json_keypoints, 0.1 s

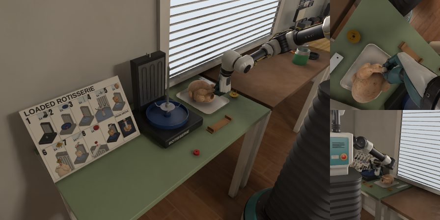R 313 -544 929, 22 -70 -68, -21 65 -73, 0, tips 13 47 121, 22 56 125, 4 51 124, -10 40 59, -21 40 54. Base. Camera 1029 346 1609, -34 -73 -60, -91 42 1
{"arm": {"points": [286.5, -460.5, 1011.4, 315.0, -550.6, 936.8, 310.7, -537.6, 922.2], "thumb": [13.4, 47.3, 121.2], "index": [22.0, 55.7, 124.6], "middle": [4.2, 51.5, 124.5], "ring": [-9.8, 40.2, 59.2], "little": [-21.2, 39.6, 53.8]}, "base": [0.0, 0.0, 0.000]}

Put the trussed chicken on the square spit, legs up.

{"arm": {"points": [295.7, -489.1, 1038.7, 321.8, -571.0, 954.4, 317.0, -556.3, 941.1], "thumb": [17.6, 63.3, 114.2], "index": [21.0, 42.1, 119.5], "middle": [5.2, 41.0, 118.0], "ring": [-9.8, 41.2, 56.9], "little": [-21.0, 40.0, 52.5]}, "base": [-0.1, 0.0, 0.000]}
